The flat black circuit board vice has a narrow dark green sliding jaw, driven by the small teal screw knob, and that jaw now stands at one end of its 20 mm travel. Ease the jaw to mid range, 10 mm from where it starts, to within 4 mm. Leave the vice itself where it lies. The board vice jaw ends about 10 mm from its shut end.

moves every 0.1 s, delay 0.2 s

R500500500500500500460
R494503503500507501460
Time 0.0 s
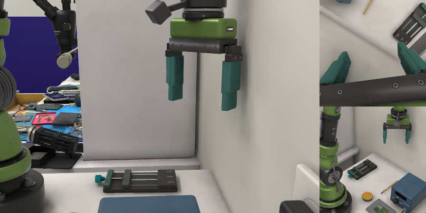C514 R517534391500600500425500566094e443453395

R485507508501517502460
R476511514502528503500
R469515518503537505500
R465518520502541507460
R465519520502543509460
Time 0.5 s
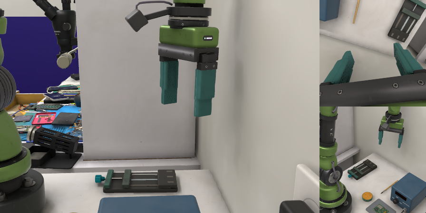C514 R509538396497600503450496586072e439452396

R465520519502543510460
R466522519501542511460
R466522520499542512460
R467523519499542514472
R468525519498541515500
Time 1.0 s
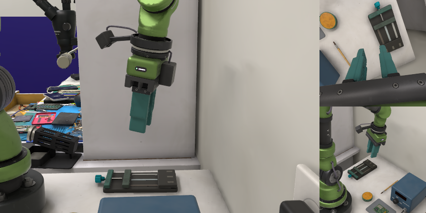C514 R490549406485598512529493595021e433452396

R469526519497541516500
R470527518495540517500
R472528517494540518500
R478526514495534516500
R485521510496525513500
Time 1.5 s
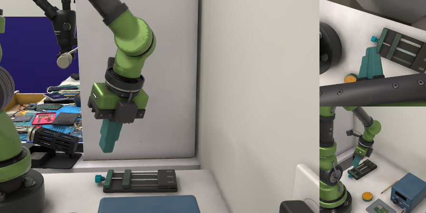C514 R472564417469592524587517546000e437452397

R491513506497515508500
R497505503498506503500
hold
hold
R500501500
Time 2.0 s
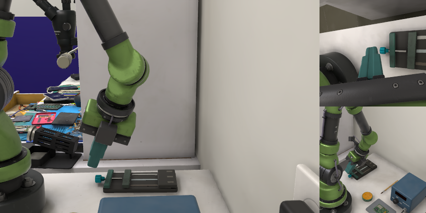C514 R466571421463588529593534514000e447454399

R500507502
R499513505
R499513505
R500509502
R500507495
R501506487
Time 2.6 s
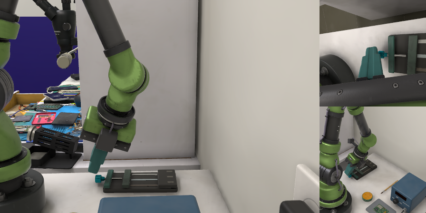C514 R466576422463588529593534514000e452456401

R501507483
R501506484
R501501489
R500496497
R500492512
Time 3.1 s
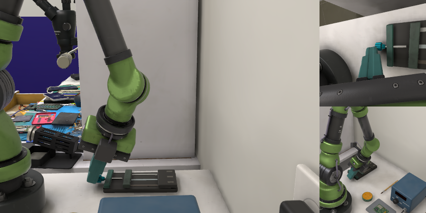C514 R466579416463588529593534515000e456457399

R500491523
R499497518
R499504507
R500506495
R501506487
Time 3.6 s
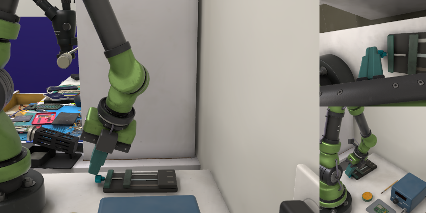C514 R466576422463588529593534514000e452456401

R501507483
R501506484
R500502489
R500496497
R500491511
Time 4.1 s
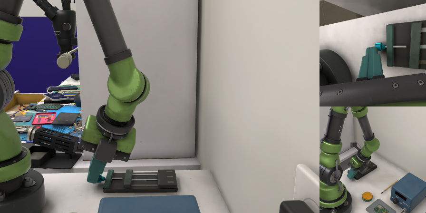C514 R466579417463588529593534515000e456457399

R500491523
R500498519
R500504507
R500506495
R500506487
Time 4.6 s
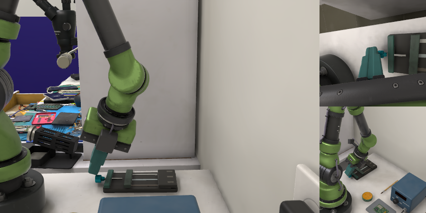C514 R466576422463588529593534514000e452456401

R500507483
R500506483
R500502488
R500497494
hold
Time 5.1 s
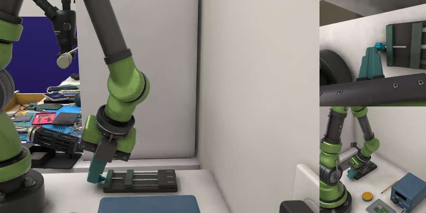C514 R466579417463588529593534514000e455457399

hold
hold
R500495514
R499492525
R499497519
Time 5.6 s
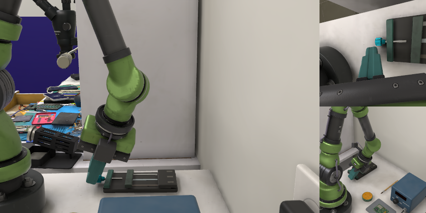C514 R466578415463588529593534514000e454457399

R500504507
R500506495e508503495
R501506487
R501507483
R501506484
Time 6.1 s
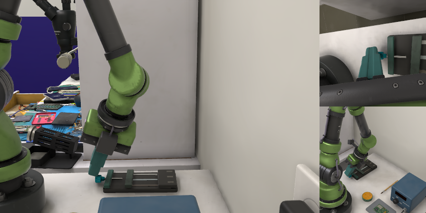C514 R466577422463588529593534514000e454456400

R500501489
R500496496
R500492511
R500491523500500500500
R500497519
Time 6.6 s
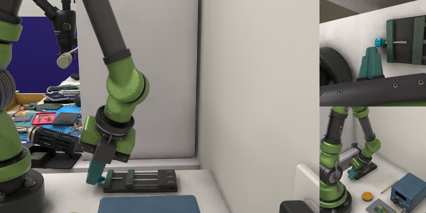C514 R466578416463588529593534514000e454457398

R500504507
R500507495
R500506487
R500507483
R500506484
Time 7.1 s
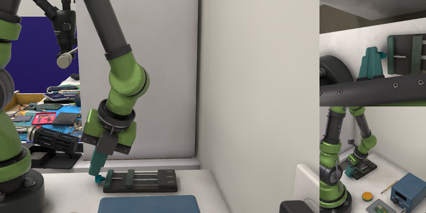C514 R466577421463588529593534514000e454457399

R500502489
R500496497
R500491511
R499491523
R499498519
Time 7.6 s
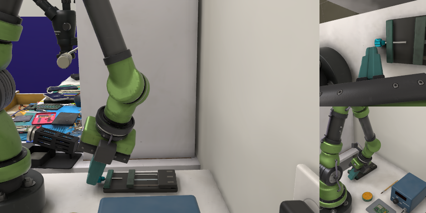C514 R466578416463588529593534514000e455457398

R500504507
R500506495
R501506487
R501507483
R501506484
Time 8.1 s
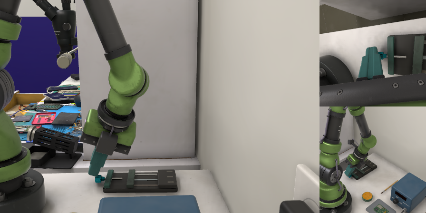C514 R466577422463588529593534514000e454456400

R500502488
R500497494
R500496498
hold
hold
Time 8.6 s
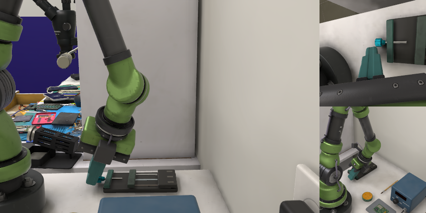C514 R466578415463588529593534514000e455457398

R502486497
R503470495500500500540
R504460494500500500540
R504454493500500500540
R504454492500500500540
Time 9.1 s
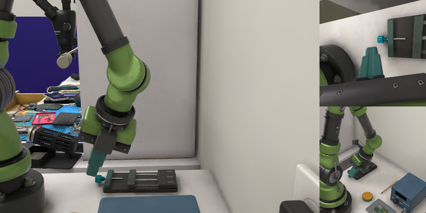C514 R467571414463588529593534514000e447454397

R504459493500500501540
R503468495500500501540
R502477497500500501540
R501488498500500501539
hold
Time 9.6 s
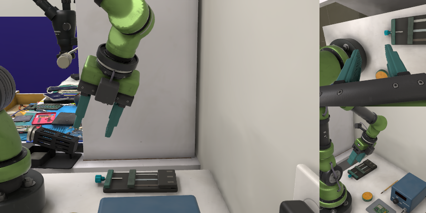C514 R469549410464589529593533514055e427451395

hold
hold
hold
hold
hold
hold
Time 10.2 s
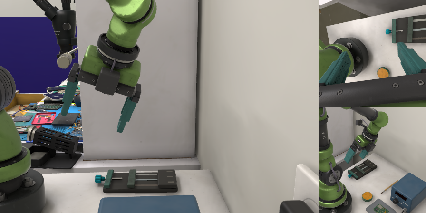C514 R469546410463588529593534514094e426451395

hold
hold
hold
hold
hold
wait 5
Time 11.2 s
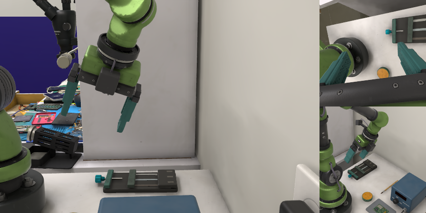C514 R469546410463588529593534514094e426451395

done
